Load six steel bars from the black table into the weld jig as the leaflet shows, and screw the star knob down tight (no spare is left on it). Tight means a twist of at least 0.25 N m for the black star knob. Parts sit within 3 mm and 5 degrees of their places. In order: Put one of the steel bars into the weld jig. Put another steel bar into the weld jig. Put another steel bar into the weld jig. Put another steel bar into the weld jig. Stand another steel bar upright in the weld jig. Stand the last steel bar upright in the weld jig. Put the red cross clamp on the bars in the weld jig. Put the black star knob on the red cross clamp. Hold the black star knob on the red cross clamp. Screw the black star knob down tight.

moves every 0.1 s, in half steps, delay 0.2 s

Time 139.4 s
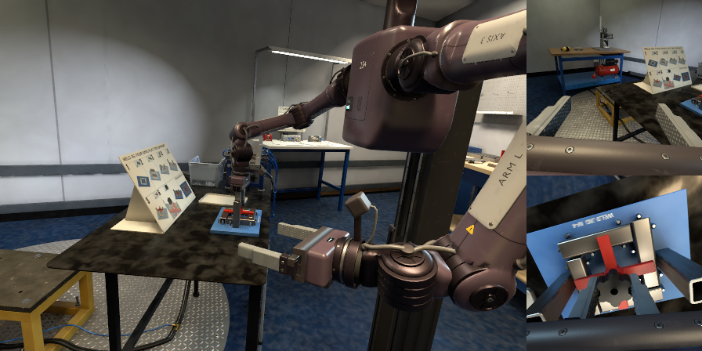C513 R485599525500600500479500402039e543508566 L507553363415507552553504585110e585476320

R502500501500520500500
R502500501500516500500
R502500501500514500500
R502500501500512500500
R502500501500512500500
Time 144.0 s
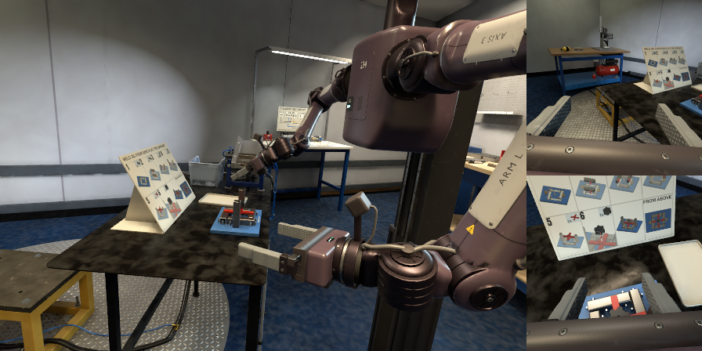C513 R480568527420558515519500598070e564489580 L507553363415507552553504585110e585476320

hold
hold
hold
R502500500
hold
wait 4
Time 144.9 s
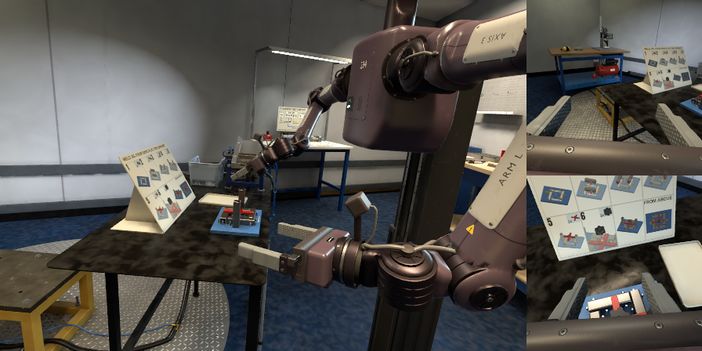C513 R479568526420557515519500598070e564489580 L507553363415507552553504585110e585476320

hold
hold
hold
hold
hold
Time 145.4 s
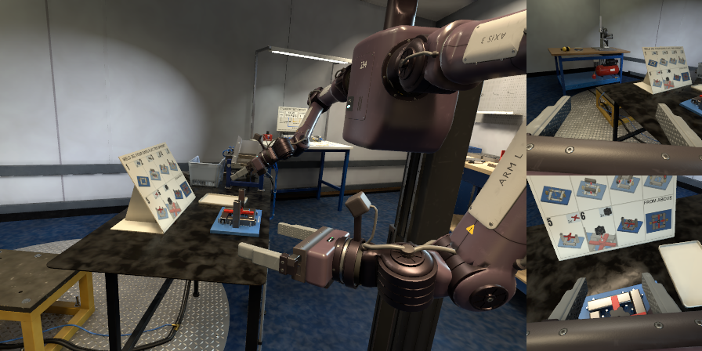C513 R479568526420557515519500598070e564489580 L507553363415507552553504585110e585476320

done
